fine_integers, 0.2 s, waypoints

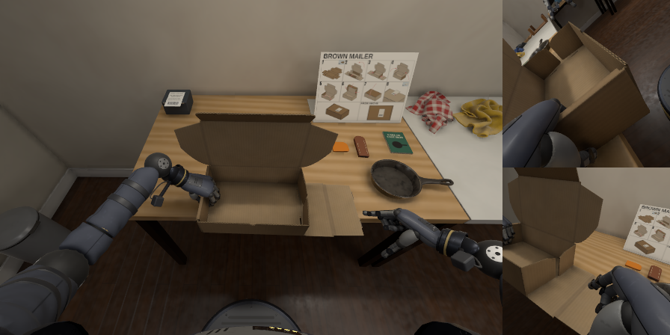R 350 -344 889, 7 54 -84, 95 22 23, 70, tips 15 -12 123, 15 101 125, 6 43 74, -10 40 66, -21 39 59. L 489 153 797, 2 -4 -100, 5 100 -4, 4, tips 15 -38 123, 19 -56 124, 4 -57 123, -12 -57 120, -28 -57 109. Base. Head 0 52. Camera 122 -1 1464, 62 0 -79, 0 -100 0
34973,-34445,88878,-16550,-22284,-7208,6967,1518,-1230,12299,1482,10140,12502,575,4334,7385,-974,4024,6599,-2147,3905,5943,48853,15315,79691,775,31226,-660,351,1466,-3786,12279,1939,-5601,12409,400,-5674,12331,-1218,-5719,12028,-2832,-5666,10886,0,0,0,6,9061

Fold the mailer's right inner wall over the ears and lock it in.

34292,-38014,84872,-17353,-19400,-9221,6964,1566,-1160,12363,1457,10566,12317,577,4334,7393,-975,4024,6606,-2131,3905,5949,48673,15371,78661,671,31398,-762,32,2000,-6907,10693,1965,-3988,11703,436,-5102,12053,-1202,-5567,11974,-2723,-5542,10845,-11,-1,0,-16,9062
